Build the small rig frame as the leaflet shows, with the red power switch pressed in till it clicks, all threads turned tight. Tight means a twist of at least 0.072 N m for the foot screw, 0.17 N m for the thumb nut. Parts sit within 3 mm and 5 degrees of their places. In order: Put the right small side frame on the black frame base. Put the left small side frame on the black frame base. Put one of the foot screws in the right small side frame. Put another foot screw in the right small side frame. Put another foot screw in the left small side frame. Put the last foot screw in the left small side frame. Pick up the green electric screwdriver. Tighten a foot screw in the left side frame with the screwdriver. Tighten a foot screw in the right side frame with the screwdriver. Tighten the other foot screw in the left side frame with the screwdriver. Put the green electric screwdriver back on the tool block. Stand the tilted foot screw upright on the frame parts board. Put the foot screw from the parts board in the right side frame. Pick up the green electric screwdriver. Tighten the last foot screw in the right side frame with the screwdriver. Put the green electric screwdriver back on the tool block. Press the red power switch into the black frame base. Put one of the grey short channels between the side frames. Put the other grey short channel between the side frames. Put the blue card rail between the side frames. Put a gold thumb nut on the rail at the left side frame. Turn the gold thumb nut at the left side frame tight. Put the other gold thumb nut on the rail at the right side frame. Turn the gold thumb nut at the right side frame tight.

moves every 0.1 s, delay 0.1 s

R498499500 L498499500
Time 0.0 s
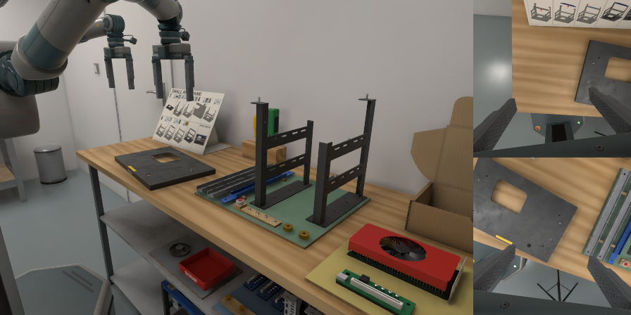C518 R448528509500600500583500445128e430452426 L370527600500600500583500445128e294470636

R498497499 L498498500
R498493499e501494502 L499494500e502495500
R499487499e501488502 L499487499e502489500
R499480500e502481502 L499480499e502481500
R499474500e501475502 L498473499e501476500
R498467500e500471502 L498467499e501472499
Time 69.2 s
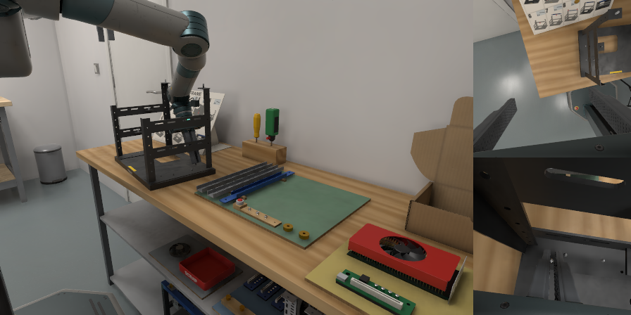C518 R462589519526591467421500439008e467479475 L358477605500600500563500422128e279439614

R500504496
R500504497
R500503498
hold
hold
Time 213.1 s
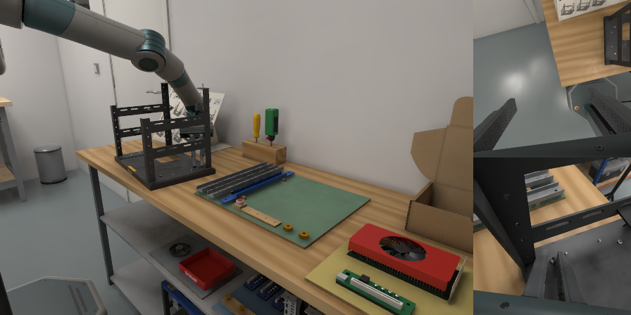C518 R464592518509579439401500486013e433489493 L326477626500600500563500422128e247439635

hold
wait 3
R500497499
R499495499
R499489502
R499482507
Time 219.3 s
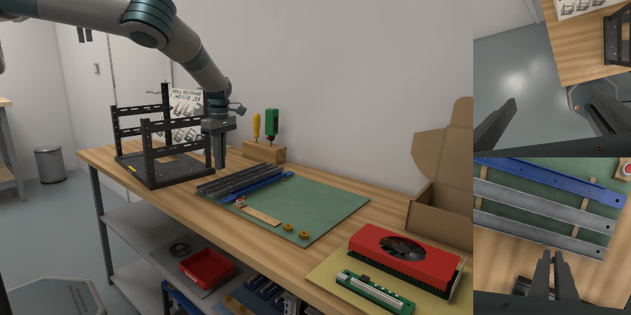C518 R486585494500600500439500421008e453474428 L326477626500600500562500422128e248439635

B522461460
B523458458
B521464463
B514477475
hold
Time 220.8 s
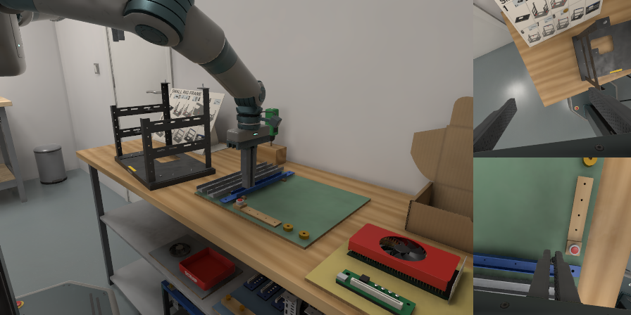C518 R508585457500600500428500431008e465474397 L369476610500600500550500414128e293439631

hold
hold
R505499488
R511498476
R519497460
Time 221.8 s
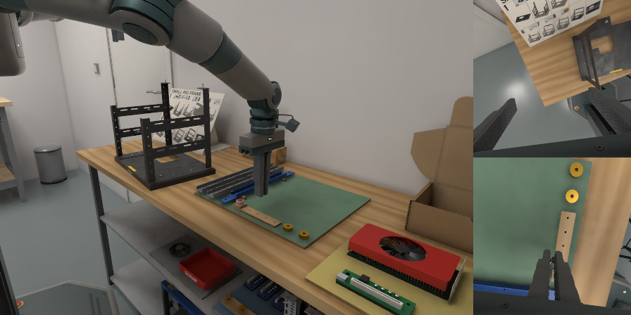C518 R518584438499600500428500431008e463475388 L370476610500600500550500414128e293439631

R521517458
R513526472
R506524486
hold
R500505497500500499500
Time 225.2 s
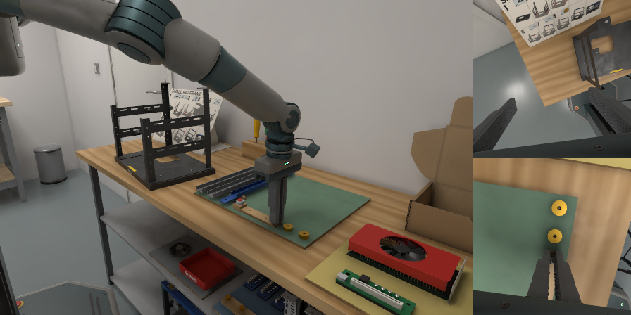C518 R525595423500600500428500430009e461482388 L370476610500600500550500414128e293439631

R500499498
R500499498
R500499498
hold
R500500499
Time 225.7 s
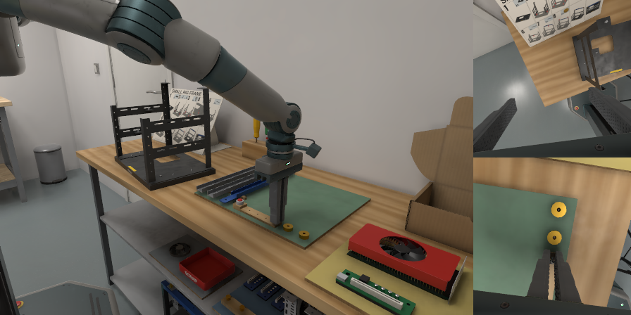C518 R526595422500600500428500430009e461483388 L370476610500600500550500414128e293439631

R501500499
hold
R500501499
hold
R499501499500500499509
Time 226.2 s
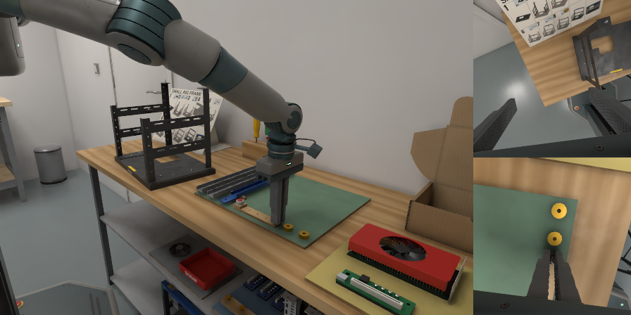C518 R526595422500600500428500430009e461483389 L370476610500600500550500414128e293439631

hold
hold
R499500499500500500500
hold
hold
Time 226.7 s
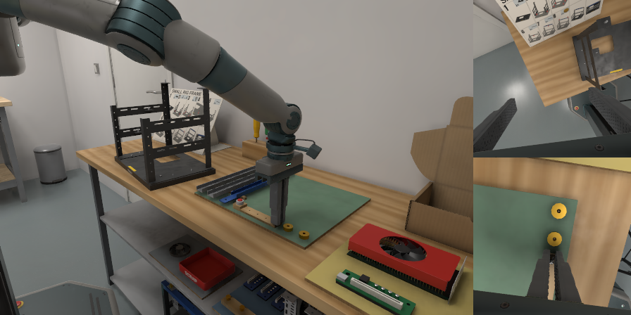C518 R526595422500600500428500430009e461483389 L370476610500600500550500414128e293439631

hold
R499500500
hold
R499501499
hold
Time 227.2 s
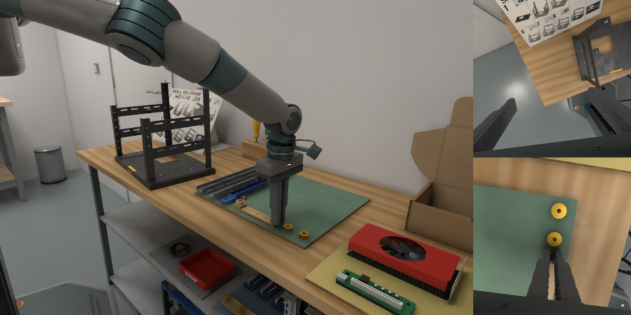C518 R526596422500600500428500430009e461483389 L370476610500600500550500414128e293439631

R499500499
hold
hold
R499500500500500500510
R499500500500500500509
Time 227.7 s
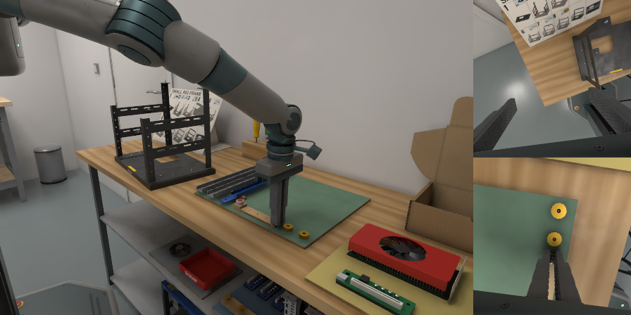C518 R526596422500600500428500430019e461483389 L370476610500600500550500414128e293439631

R499499500
hold
hold
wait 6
R498494501501501501500
R498489502503502502500
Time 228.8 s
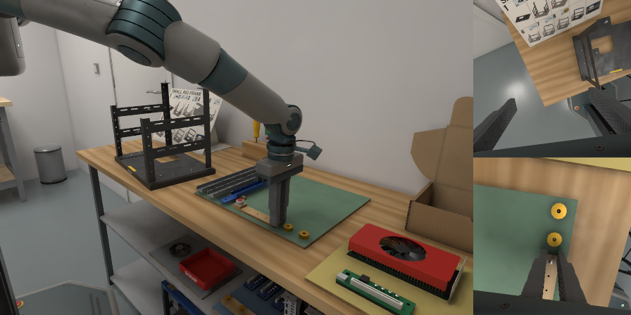C518 R526596422500600500428500431018e461483389 L370476610500600500550500414128e293439631

R497488503507504505500
R496489504511506508500
R495492505514508511500
R494494506516509513500
R494495506517510513500
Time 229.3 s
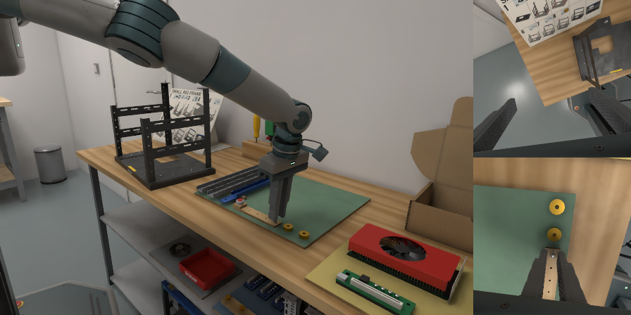C518 R525592424490598514423501437018e461485390 L370476610500600500550500414128e293439631

R494495507517510513500
R494495506515509511500
R494496506513507509500
R495496504508505506500
hold
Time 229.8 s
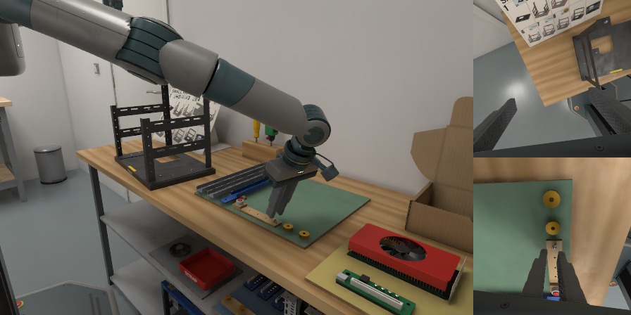C518 R524591426478591535416501446018e461493400 L370476610500600500550500414128e293439631

hold
hold
hold
hold
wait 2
R498500500497502498500
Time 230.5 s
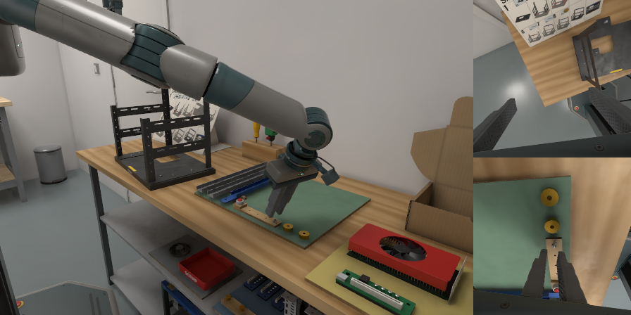C518 R523591426478591536415500447018e461494402 L370476610500600500550500414128e293439631

R498501500494503497500
R498502499489506494500
R498503499485508492500e501475468
R498504499483509491500
R498504500482509490500
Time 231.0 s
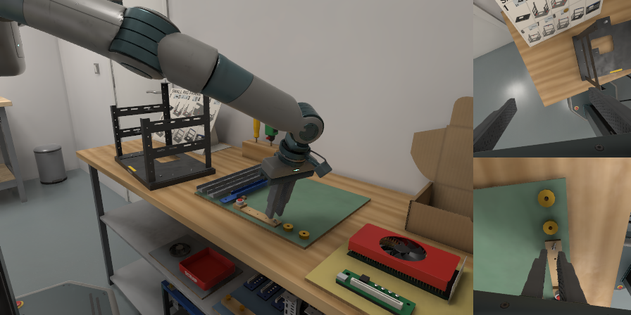C518 R524592426487596523412499453018e460487390 L370476610500600500550500414128e293439631

R498504500484508491500
R499503501487507492500
R499501500492505495500
hold
hold
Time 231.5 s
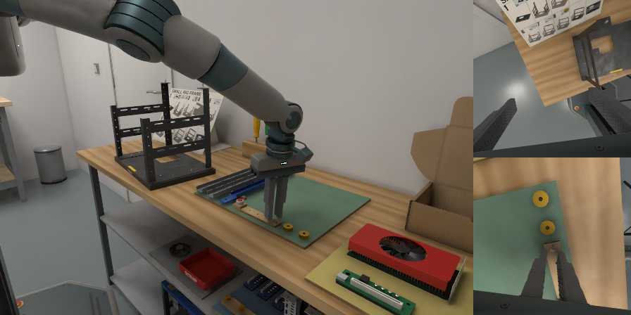C518 R524594426497600508408500461018e461481388 L370476610500600500550500414128e293439631

hold
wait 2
R499504500
R499508500
hold
hold
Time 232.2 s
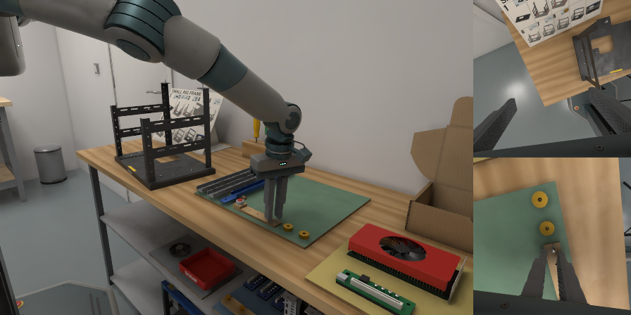C518 R524595426497600507408500462018e461482388 L370476610500600500550500414128e293439631

hold
hold
hold
R499499500499500500482
hold
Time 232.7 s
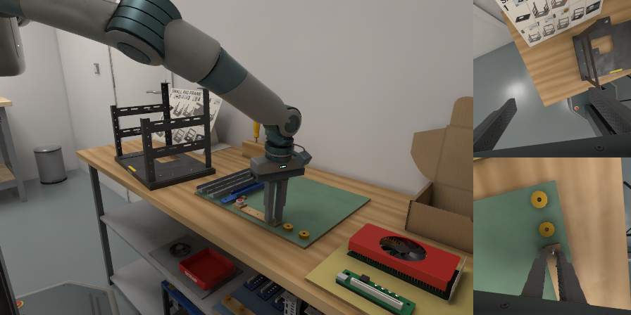C518 R524596426497600507408500462012e461483389 L370476610500600500550500414128e293439631

hold
hold
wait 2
R499492499
R499486500500502499500
R500484501501514499500
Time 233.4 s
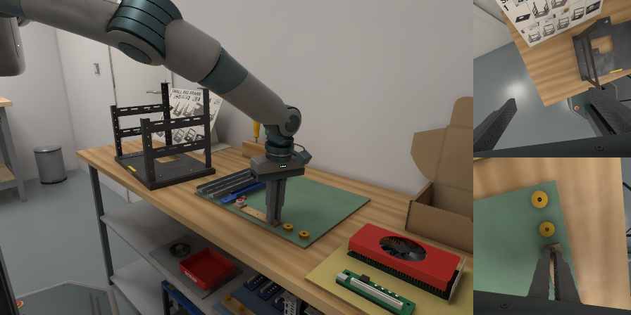C518 R524596426497600506408500462008e461482389 L370476610500600500550500414128e293439631

R502485502502527500500
R503487503502539500500
R505488504503546500500
R505489504503550500500
R505490502503552499500e501491495
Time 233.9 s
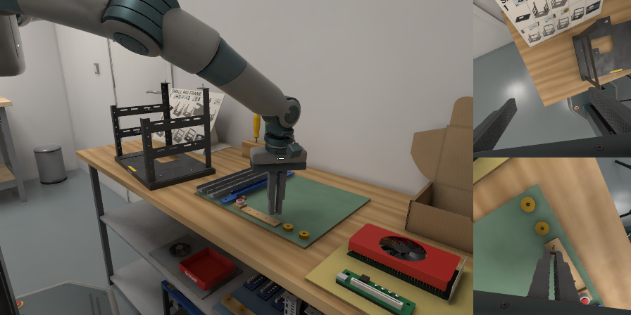C518 R525590427501600509400500502008e461478385 L370476610500600500550500414128e293439631

R505491500503552499500e500488495
R505493498503552498500
R504494497503551498500
R504495496503551497500
R504496494503551496500
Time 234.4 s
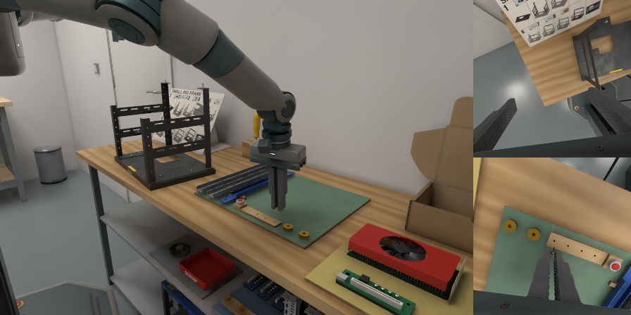C518 R527588427509599509425501566008e461474382 L370476610500600500550500414128e293439631

R504496494502550494500
R503497493502549493500
R501497494501547491500
R500497493501546489500
R499497494500544488500
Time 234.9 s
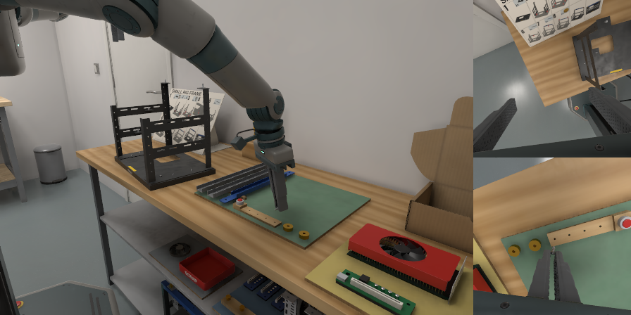C518 R529587425520598503475502597008e460471380 L370476610500600500550500414128e293439631

R499498493499543487500e505499511
R499498494497541486500
R498498494496539485500
R498498496494537485500
R497499495492535484500
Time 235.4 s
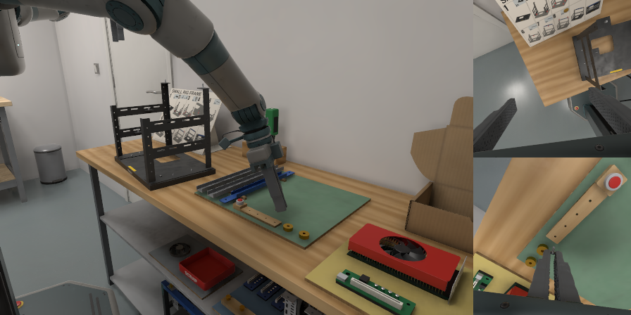C518 R528586422534592483537504593008e462471384 L370476610500600500550500414128e293439631

R496499496491532484500
R496500496489530485500
R496499497487528485500
R495500499486526486500e508522555
R495500499484525486500
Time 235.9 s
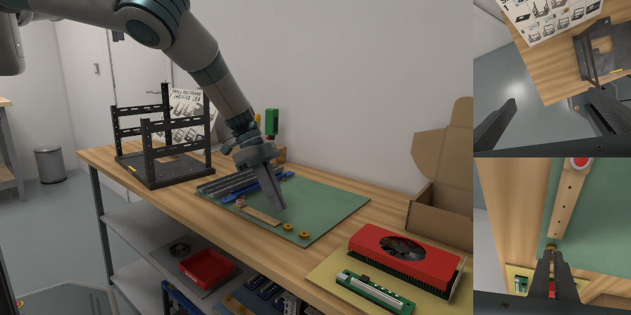C518 R527587421539581456572503569008e465478399 L370476610500600500550500414128e293439631

R495500500483523486500
R495501500482521486500
R494503500481516486500
R494505501480512486500
R495506502480507488500
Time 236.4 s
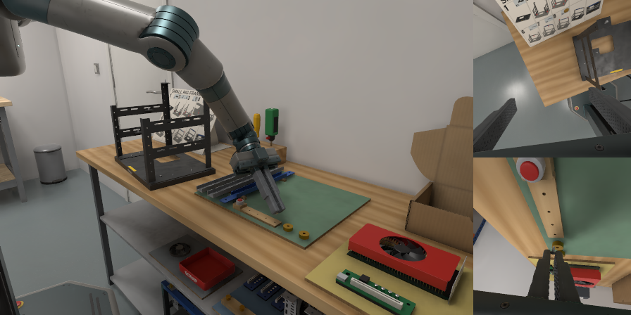C518 R526588421535563431588502547008e465487417 L370476610500600500550500414128e293439631

R496505503482504490500
R497503502487501493500
hold
hold
hold
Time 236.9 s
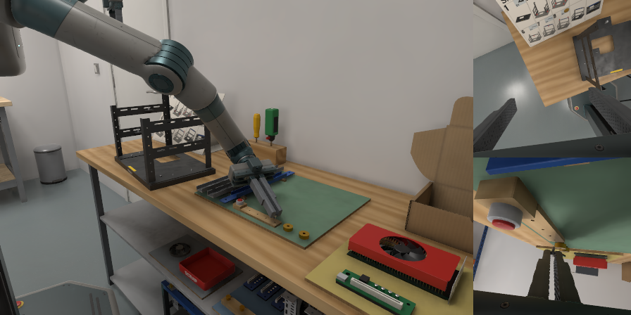C518 R525590422537542417591500541008e459500434 L370477610500600500550500414128e293439631

hold
hold
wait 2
R500503499
R500506500
R500506500
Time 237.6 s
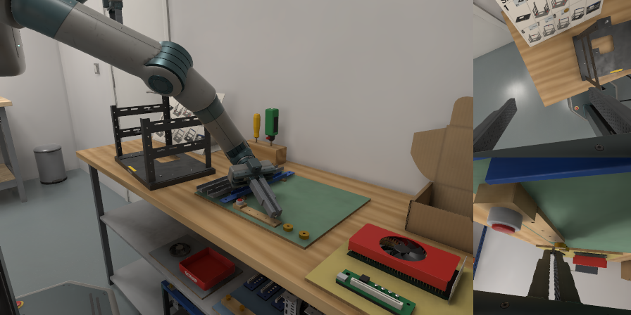C518 R525590422538541417591500541008e458502435 L370477610500600500550500414128e293439631

hold
hold
hold
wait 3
R500499498
hold
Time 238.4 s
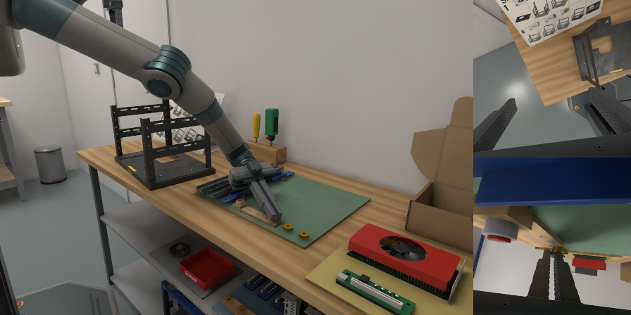C518 R525592422538541417591500541008e458503436 L370477610500600500550500414128e293439631

hold
R499499498
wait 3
R499500499
hold
R499502500
R499503500
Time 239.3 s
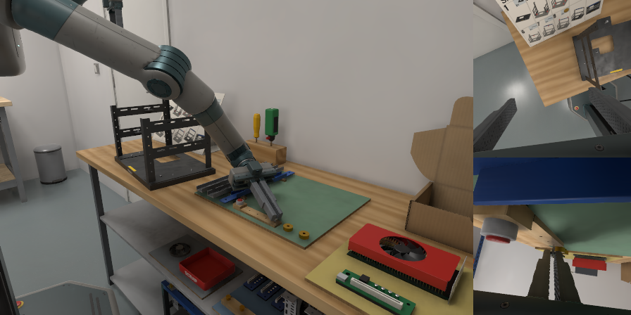C518 R525592422538541417591500541008e457503436 L370477610500600500550500414128e293439631

hold
R499502499
R499501499
hold
hold
R499500499
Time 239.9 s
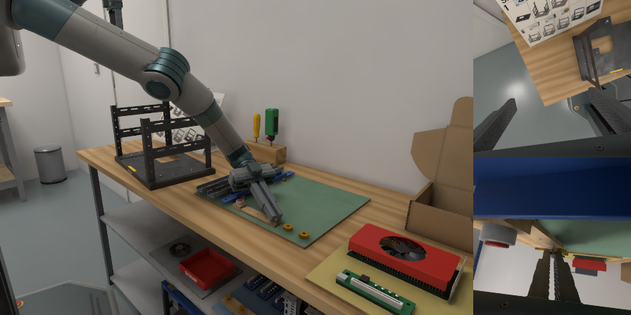C518 R525592422538540417591500541008e457504437 L369477610500600500550500414128e293439631

R499498500
hold
hold
R499498500
R499500500
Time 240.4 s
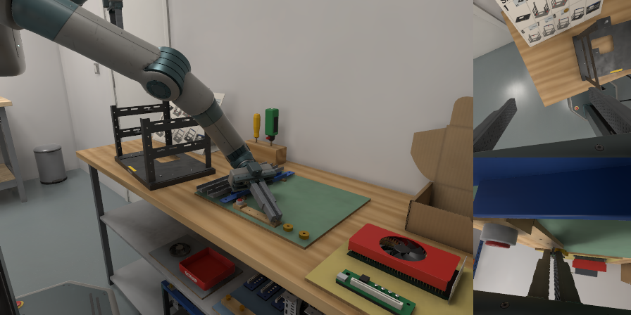C518 R525592422538541417591500541008e457504436 L370476610500600500550500413128e293439631

hold
R499501499
hold
hold
hold
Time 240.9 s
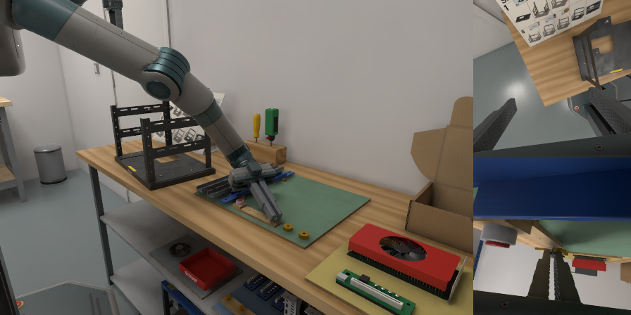C518 R525592422538540417591500541008e457504437 L369477610500600500550500414128e293439631

hold
R499501498
hold
hold
R500501498
hold
R500502498
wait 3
R499501498
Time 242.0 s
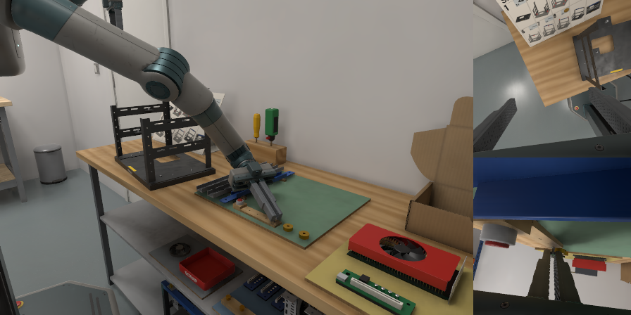C518 R525592422538540417591500541008e457504437 L369477610500600500550500414128e293439631

R499500498
hold
hold
hold
R499501497
hold
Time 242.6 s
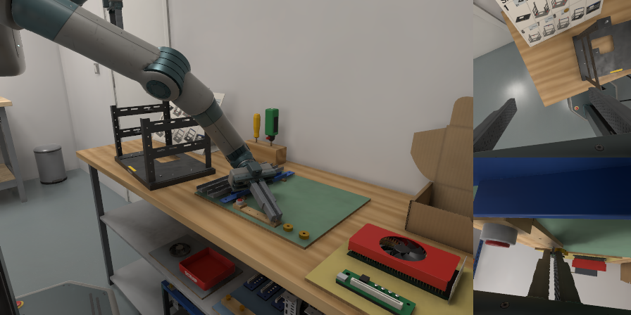C518 R525592422538541417591500541008e457504437 L370477610500600500550500414128e293439631

hold
R500500498500501500509
R500498499
R499498499500500500509
hold
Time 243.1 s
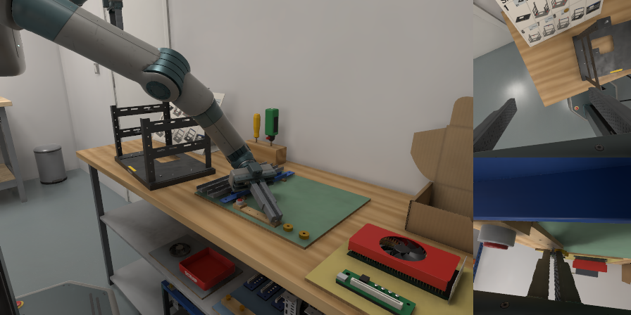C518 R525593422537541416591500540008e457504437 L370476610500600500550500414128e293439631

R499499499500500500509
hold
hold
R499499500
hold
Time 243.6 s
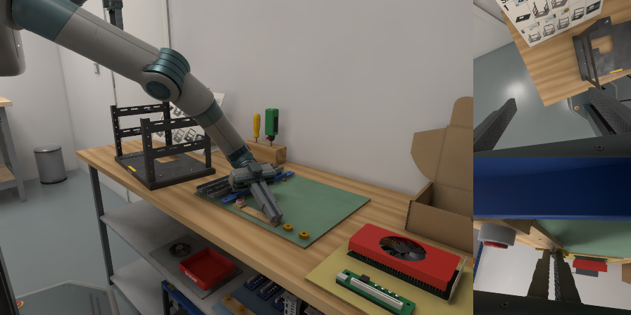C518 R525593422537541416592500540008e457504437 L370476610500600500550500414128e293439631

hold
R499499500
R499499501
hold
R498500501
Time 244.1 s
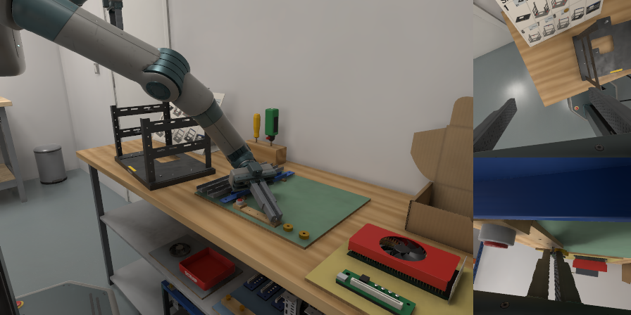C518 R525593422537540416592500540009e457504438 L370476610500600500550500414128e293439631

hold
hold
hold
hold
hold
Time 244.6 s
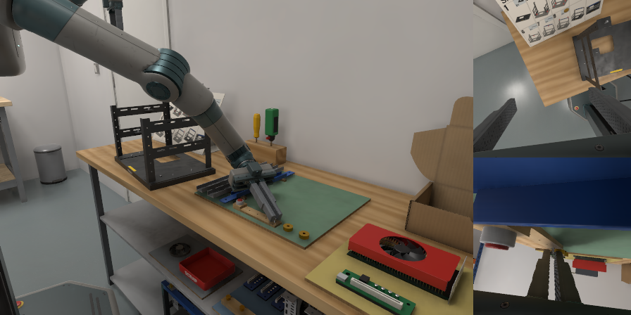C518 R525593423537540416591500540009e456505438 L370477610500600500550500414128e293439631

R499500499
R499501499
hold
hold
hold
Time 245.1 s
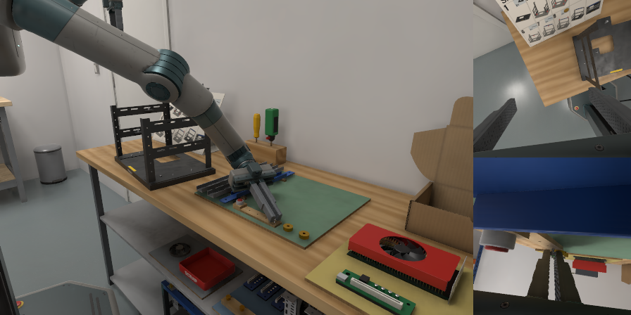C518 R525593423537540416591500540008e456505438 L370477610500600500550500414128e293439631

hold
R499499499501500500510
hold
hold
hold
hold
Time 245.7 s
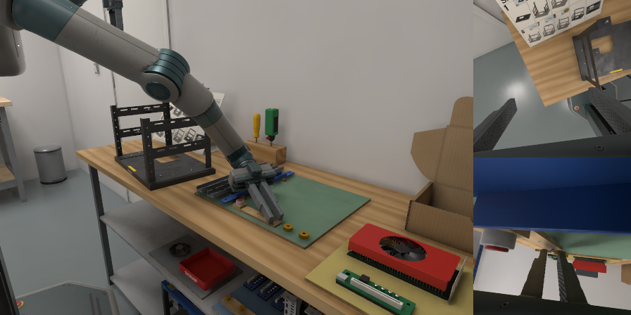C518 R525593423537541417591500540018e456505438 L370477610500600500550500414128e293439631

hold
R499492498
R500486498501499500500
R501484497505497503500
R501487497511495506500
R501491497516492509500
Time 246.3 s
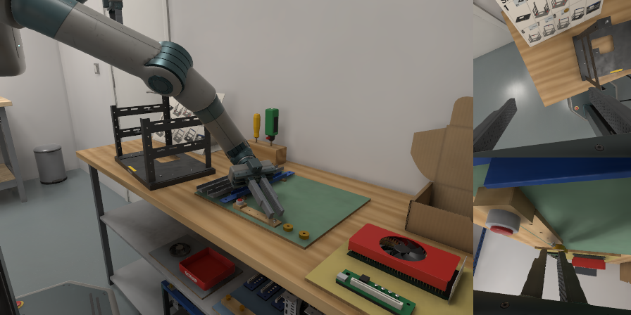C518 R525590422538544418591500542018e459501434 L370477610500600500550500414128e293439631

R501492497519489511500
R501493498519486513500
R501494499519483515500e509460443
R502495500517480515500
R502496500516478515500
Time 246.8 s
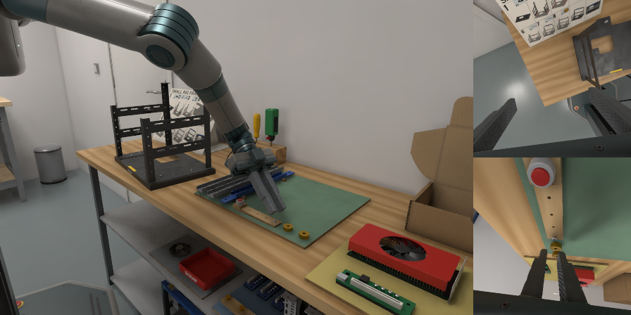C518 R526588422541567438582502557018e465485413 L370476610500600500550500414128e293439631

R501497500515476515500
R501497500514474515500
R501497500513472516500
R501497500511470516500
R502497501509468516500
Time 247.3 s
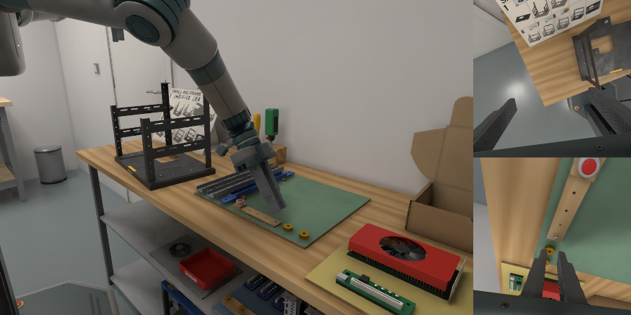C518 R527587422541585467557504582018e464474392 L370476610500600500550500414128e293439631

R501497502507467516500e494485476
R501497503506464516500
R501497503504463516500
R500498502502461516500
R500497502501460515500
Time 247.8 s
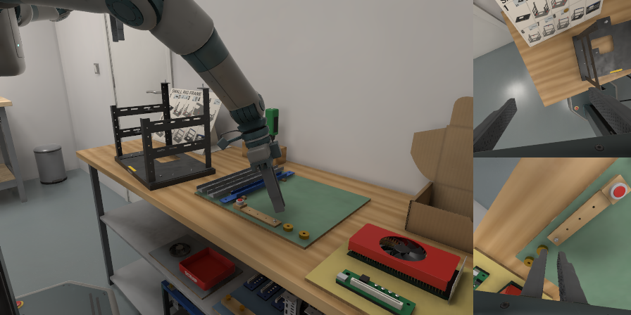C518 R528586423530595491514505599018e461468382 L370476610500600500550500414128e293439631

R500498502499458514500
R499499502498456514500
R498499502496455514500
R497499502495454513500
R496499501493453512500
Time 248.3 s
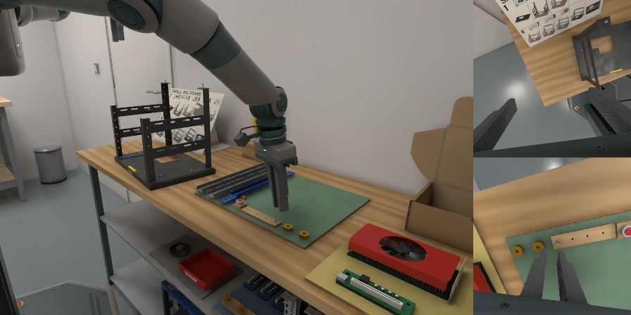C518 R528586423513599501457505590018e461470382 L370476610500600500550500414128e293439631

R496500500492452511500
R496500500490452510500
R496501499489452508500e509505531
R497500499488452507500e508503530
R498500499488452505500
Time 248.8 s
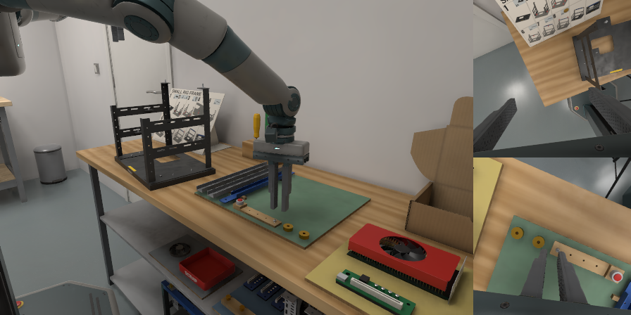C518 R527587424501600491408504540018e465473393 L370476610500600500550500414128e293439631

R498501498487453504500
R497502498486454502500
R498502497486455501500
R498503497486456499500
R499503497487457497500e499501497
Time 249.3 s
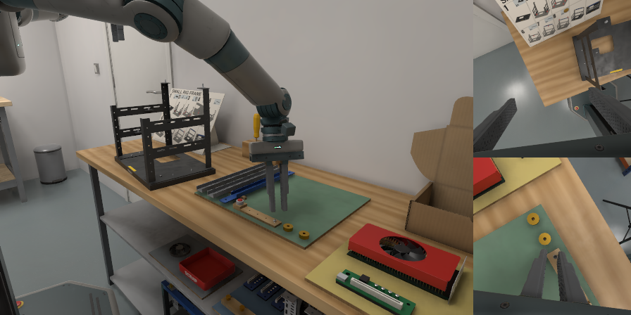C518 R526588423507597477401503484018e466472397 L370476610500600500550500414128e293439631

R498504497487458496500
R498504497488462496500e496506489
R498503498490467496500e496506489
R499502499493477497500
hold
